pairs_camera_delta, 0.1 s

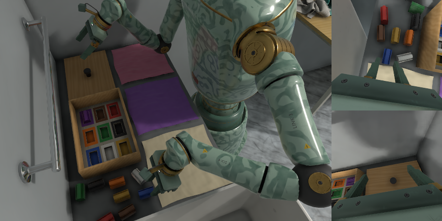R -340 -257 940, -71 60 37, -35 -76 55, 110. L -41 233 723, -40 65 64, -33 -76 56, 37. Base. Camera 782, -1 -59 -81

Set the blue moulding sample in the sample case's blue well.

R: position x=+0 y=+0 z=+0 | L: position x=-5 y=+7 z=+6 rotation rx=+0.5 ry=+0.8 rz=-0.6
